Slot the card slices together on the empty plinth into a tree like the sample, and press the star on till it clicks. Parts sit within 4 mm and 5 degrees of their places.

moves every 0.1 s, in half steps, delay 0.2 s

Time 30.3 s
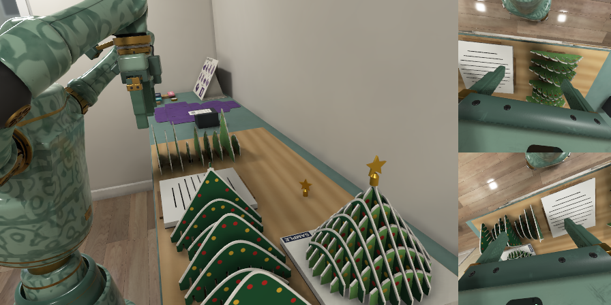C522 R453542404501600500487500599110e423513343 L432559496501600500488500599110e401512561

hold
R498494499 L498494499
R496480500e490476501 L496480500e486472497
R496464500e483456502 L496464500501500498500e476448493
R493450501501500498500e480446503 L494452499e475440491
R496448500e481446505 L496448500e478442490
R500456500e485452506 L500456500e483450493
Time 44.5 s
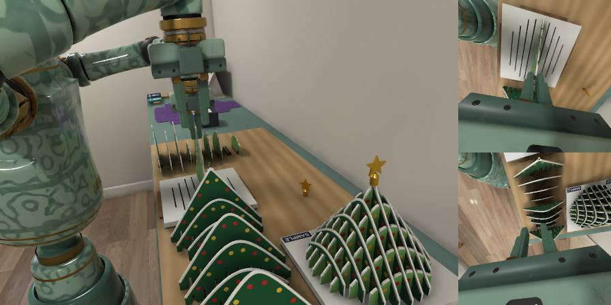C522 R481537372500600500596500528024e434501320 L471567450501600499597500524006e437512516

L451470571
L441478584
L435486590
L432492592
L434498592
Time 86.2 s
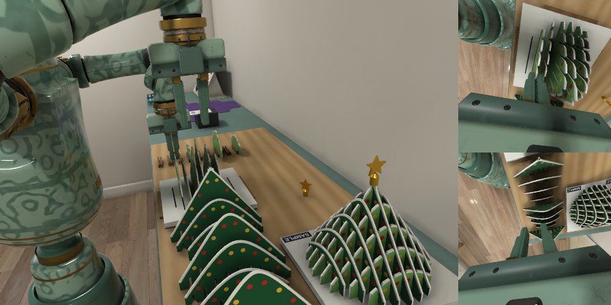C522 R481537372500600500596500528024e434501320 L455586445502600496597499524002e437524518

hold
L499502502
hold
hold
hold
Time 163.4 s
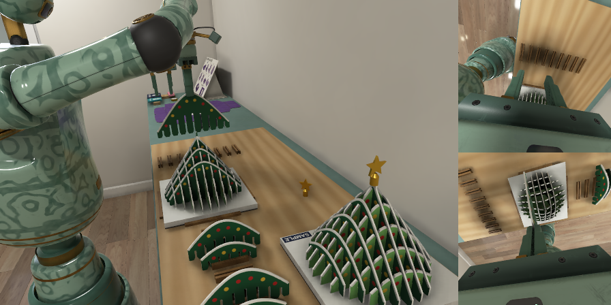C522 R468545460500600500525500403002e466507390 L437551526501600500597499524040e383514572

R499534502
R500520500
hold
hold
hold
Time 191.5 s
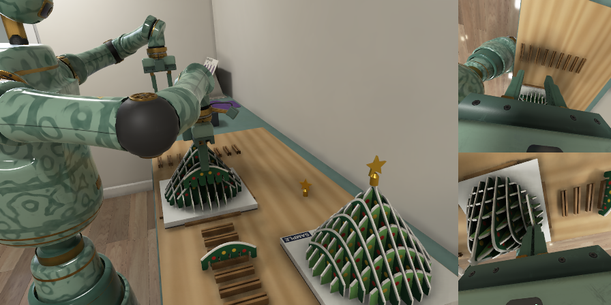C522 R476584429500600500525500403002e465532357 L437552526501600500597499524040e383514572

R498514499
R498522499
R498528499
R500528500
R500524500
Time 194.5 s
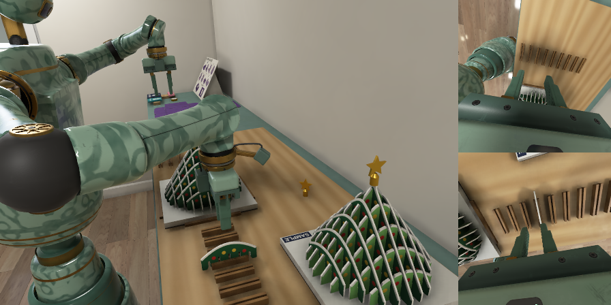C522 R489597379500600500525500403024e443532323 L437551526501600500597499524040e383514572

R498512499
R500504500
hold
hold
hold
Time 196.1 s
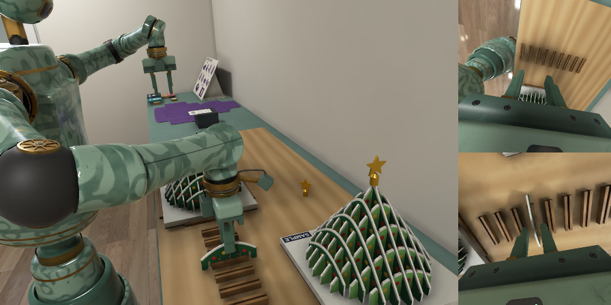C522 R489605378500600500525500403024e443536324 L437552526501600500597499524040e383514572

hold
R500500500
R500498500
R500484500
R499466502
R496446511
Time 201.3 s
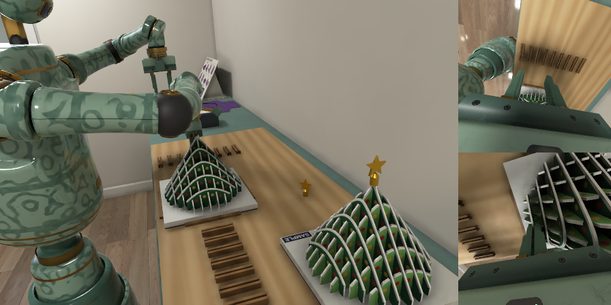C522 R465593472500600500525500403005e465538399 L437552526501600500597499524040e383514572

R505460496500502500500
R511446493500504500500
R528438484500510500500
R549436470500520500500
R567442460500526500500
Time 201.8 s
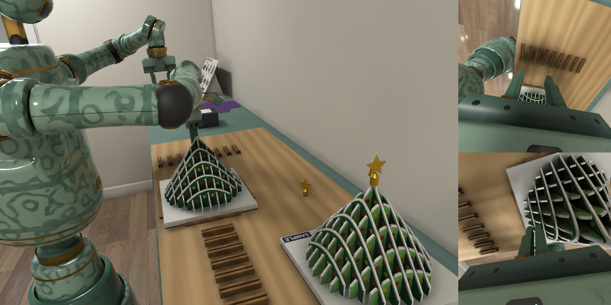C522 R470580469500600501519500402005e467531397 L437552526501600500597499524040e383514572

R579448453500530500500
R584454449500532500500
R587464448500534500500
R590468447500534500500
R592472446500534500500
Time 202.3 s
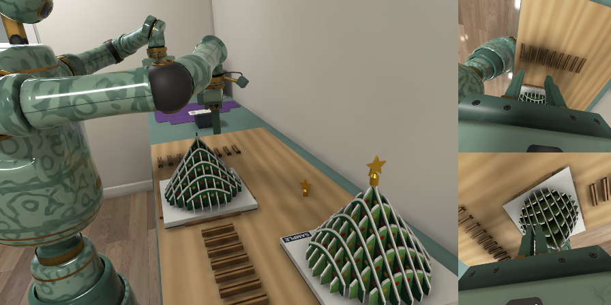C522 R490569457500600501493501400005e468522388 L437552526501600500597499524040e383514572

R592476446498536499525
R593478445499536497500
R591484446499534497500
R587490448500534500500
R581498454500530500500
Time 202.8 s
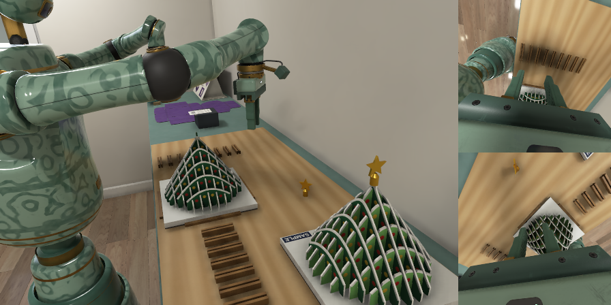C522 R515563442500600500460500408030e468517387 L437552526501600500597499524040e383514572

R569510463499522497500
R550520473498512496500
R530528480
R513530489499500497500
R506526497e498516515
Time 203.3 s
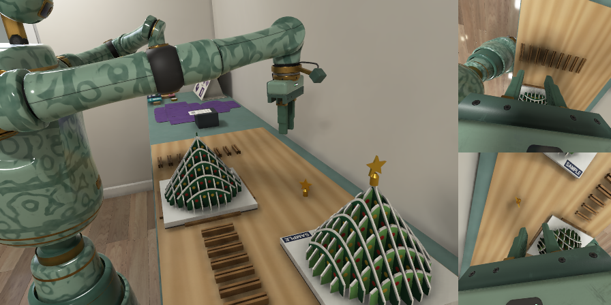C522 R531567432500600500445500417030e465518404 L437552526501600500597499524040e383514572

R503516499e494510527
hold
hold
hold
hold
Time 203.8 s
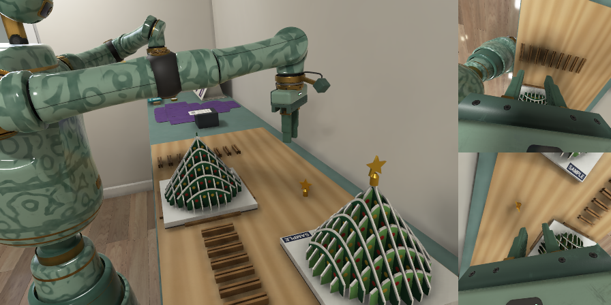C522 R532570432500600500445500416030e464520406 L437552526501600500597499524040e383514572

hold
hold
B503501500
B508503500
B513505500
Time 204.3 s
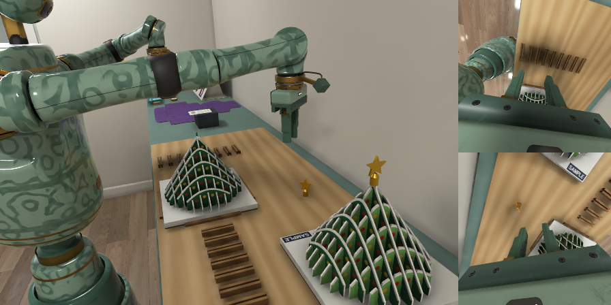C522 R532570432501600500445500416030e465520406 L438551526501600500597499524040e383514572

B517506500
B519507500
B519507500
B518507500
B514505500
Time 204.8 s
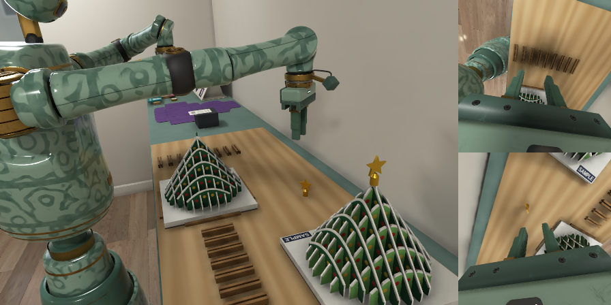C522 R540570438500600500445500416030e472520412 L446552532501600500597499524040e391514578

B509503500
hold
hold
hold
hold
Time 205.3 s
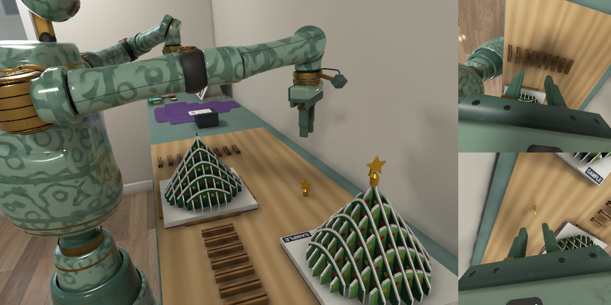C522 R544570440500600500445500416030e476520414 L449551534501600500597499524040e395514580

hold
hold
hold
R498500499 L498500499
R500510500e511514481 L500510500e502508501
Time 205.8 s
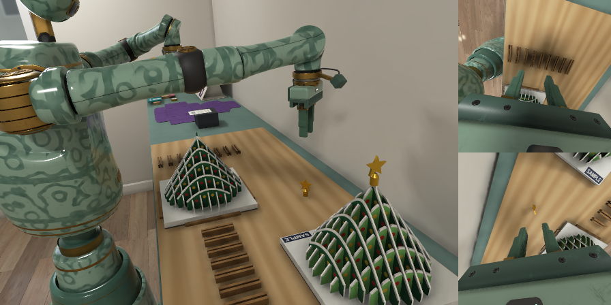C522 R544570440500600500445500416030e476520414 L449552534501600500597499524040e395514580

R500528500e522530462 L500526500e504526505
R503542499e522538462 L501540498e504536505
R501544498499500502500e519536467 L503542499499500502500e504536505
R500540500e521536466 L500540500e504538505
R498542499e521538463 L497542501e506544506
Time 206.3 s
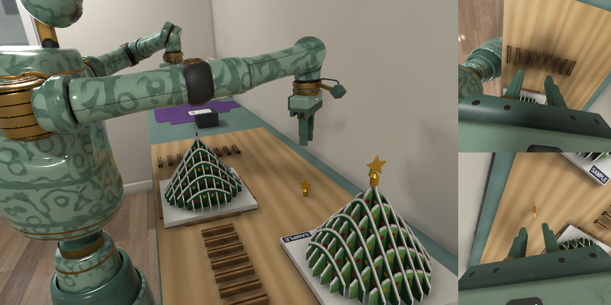C522 R544578440500600500445500416030e480527407 L450560534501600499597500524040e396520581

R498540499e519536467 L498540499e506544506
R498536499e517534470 L498536499e506540506
R498530499e516530472 L498532499e504538505
R497520498e515522474 L497524501501500498500e504534505
Re506506485 L498506499e503516502
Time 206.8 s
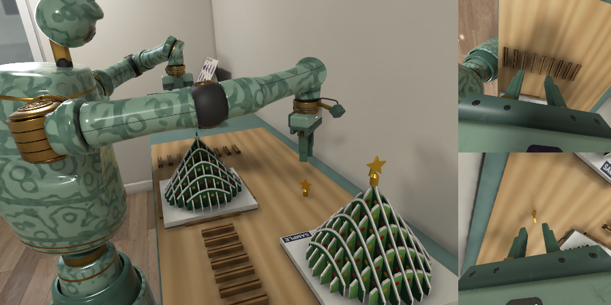C522 R544590440500600500445500416030e485537398 L450571534501600499597500524040e397532583

R498496499501500498500 L497498498
hold
hold
hold
R500514500
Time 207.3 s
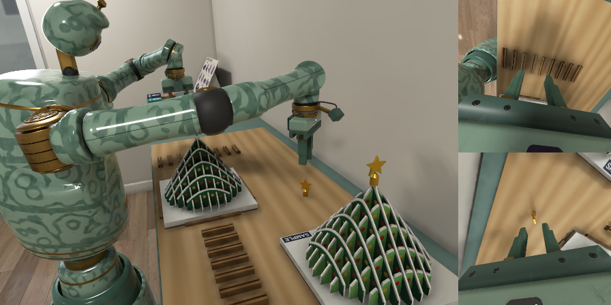C522 R544590440501600500445501416030e486538395 L449571534501600500597499524040e397534583

R500528500
R500538500
R502542501501500503500
R502532501
R502520501500500500500
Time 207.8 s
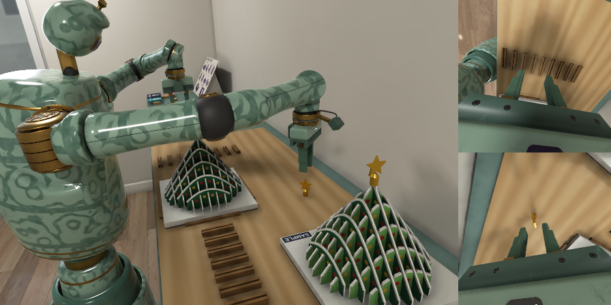C522 R544598440500600500445500416030e487542396 L449571534501600500597499524040e398534583

hold
R498502499
hold
hold
R499512502
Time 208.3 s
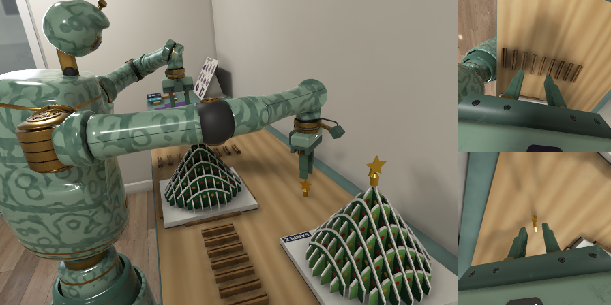C522 R545600441500600500445500417030e487544397 L449571534501600500597499524040e398534583

R499526502500502500500
R498534499
R498532499
R498526499
R500520500
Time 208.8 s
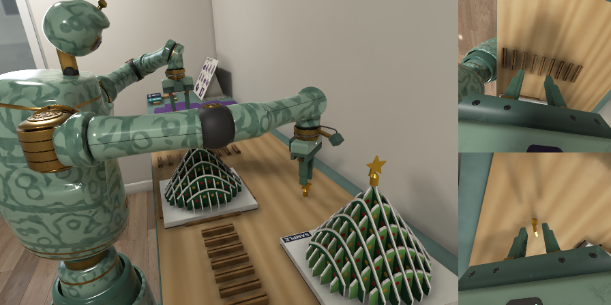C522 R544607441499600500444500417030e487547397 L449572534501600500597499524040e398534583

R500514500
R498506499
hold
hold
hold
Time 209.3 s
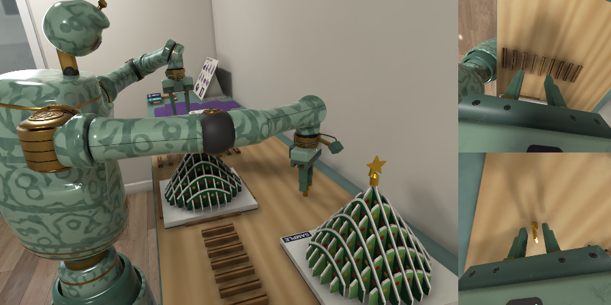C522 R544610441500600500444500417030e487549397 L449571534501600500597499524040e398534583

R500500500498500499470
hold
hold
hold
R497490501
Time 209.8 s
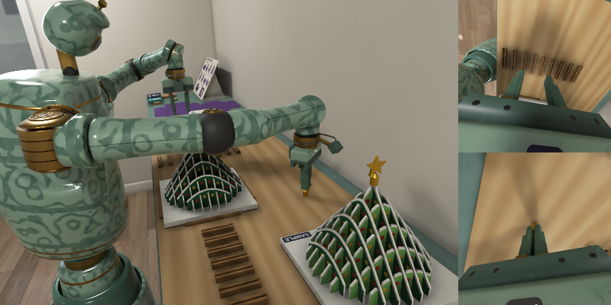C522 R544611441500600500444500417004e487549398 L449572534501600500597499524040e398534583

R496476500
R486460501500496500500
R469444503502490501500
R451432505502484501500
R434426507500478500500
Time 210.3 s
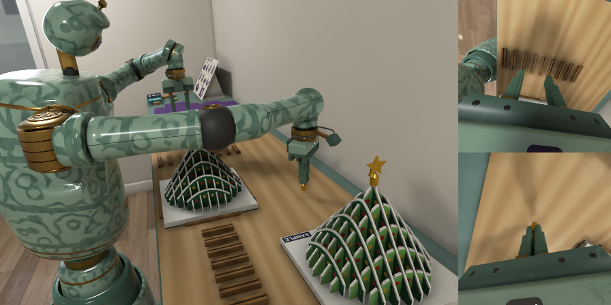C522 R541603441500600500447500415004e487544393 L449572534501600500597499524040e398534583

R423426510499474502500
R418428511501472503500
R416428510501470503500
R416430510499470502500
R413432511499470502500
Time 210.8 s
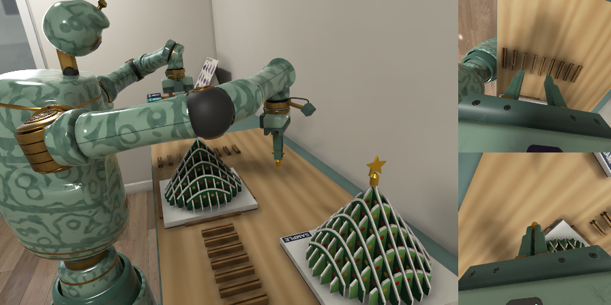C522 R522583444501600501469501405004e485532380 L449572534501600500597499524040e398534583

R412432513499470502500
R412434513499470502500
R413436511501470503500
R411436512501470503500
R411440512499470502500
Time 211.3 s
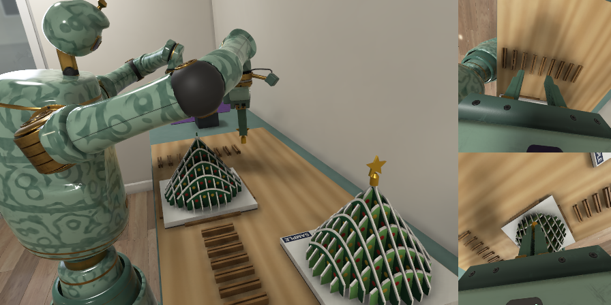C522 R499565447501600500497500400004e482521377 L449572534501600500597499524040e398534583

R415448512499470502500
R422460511499472502500
R432474507500478500500
R443488507502486501500
R459504507
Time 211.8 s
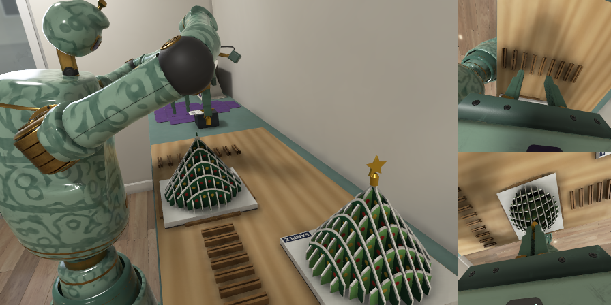C522 R477553450501600500522499402004e479513379 L449572534501600500597499524040e398534583

R475520504499498502500
R487524502
R496520500
R498514499
hold
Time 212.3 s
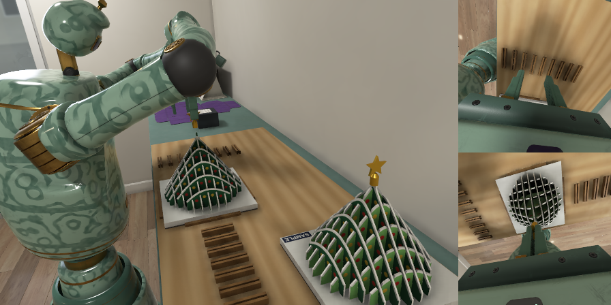C522 R471557451500600500525500403004e480516380 L449572534501600500597499524040e398534583

hold
hold
R500500500
R503502499
R503506499
R500510500
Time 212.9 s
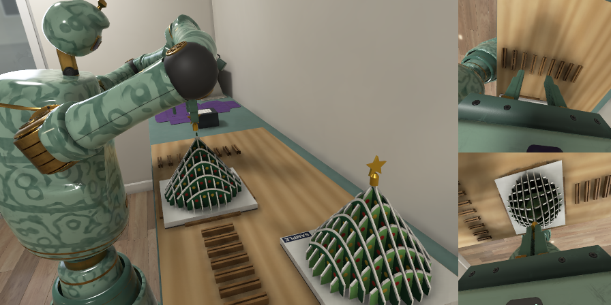C522 R471558451500600500525500403004e481516380 L449572534501600500597499524040e398534583

R498510499
R500510500
R500510500
R500512500
R498510499
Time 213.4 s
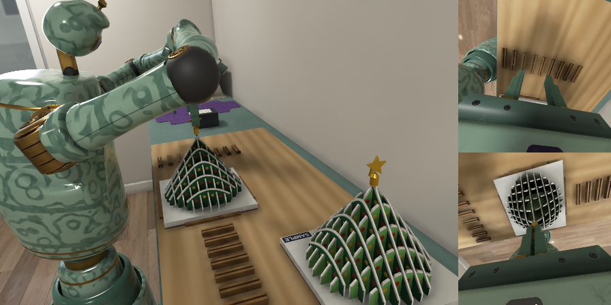C522 R471561451500600500525500403004e481518380 L449572534501600500597499524040e398534583

R498510499
R498510499
R500510500
R500510500
hold
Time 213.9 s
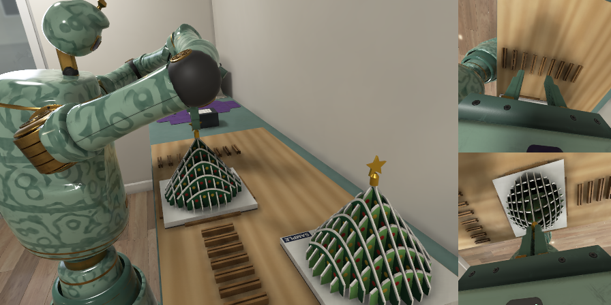C522 R471563451500600500525500403004e482519380 L449571534501600500597499524040e398534583

hold
R500506500
R498502499500500500518
R498500499
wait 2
R498496499
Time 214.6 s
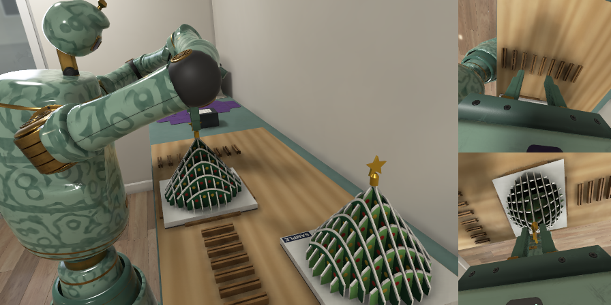C522 R471563451500600500525500403022e482519380 L449572534501600500597499524040e398534583

R500486500
R500470500
R497452494
R495440484
R494436469
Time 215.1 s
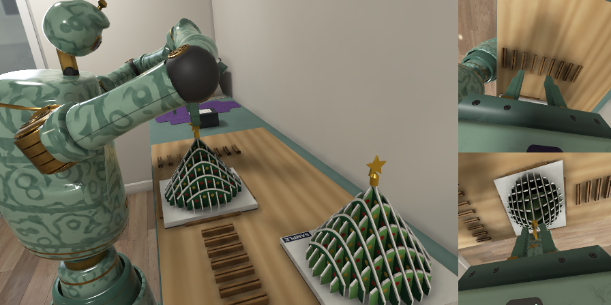C522 R471557450500600500525500403022e480516379 L449572534501600500597499524040e398534583

R493438452
R487446433
R485454416
R484464406
R484472402500500500518
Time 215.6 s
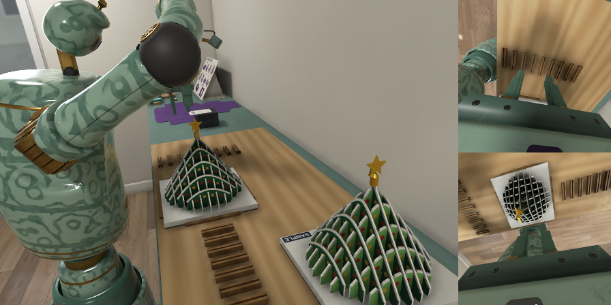C522 R469542435501600500525500403022e473508366 L449572534501600500597499524040e398534583

R484480406
R486488412499500502500
R488498424
R490508441
R493516459
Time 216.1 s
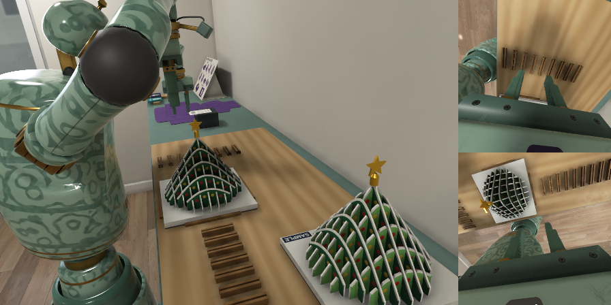C522 R465537410500600501525501403040e461510344 L449571534501600500597499524040e397534583

R496522475
R499522490
R499518497
hold
hold
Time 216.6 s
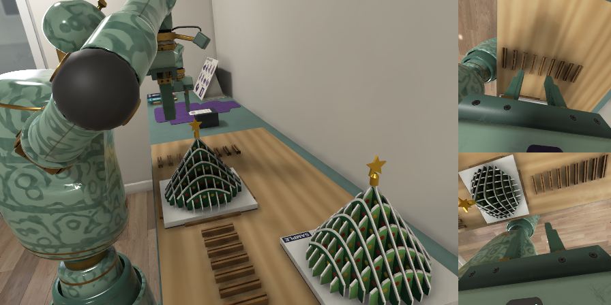C522 R464543405500600500525500403040e459515338 L449572534501600500597499524040e398534583

hold
R500500500
hold
hold
hold
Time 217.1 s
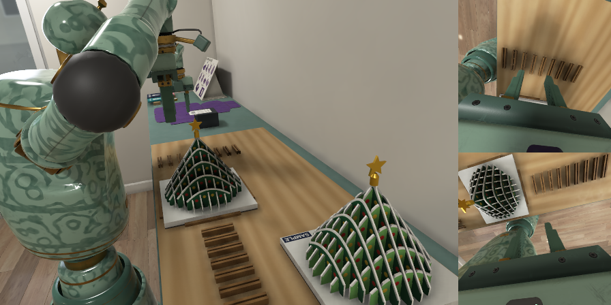C522 R464543405500600500525500403040e459515338 L449572534501600500597499524040e398534583

hold
hold
hold
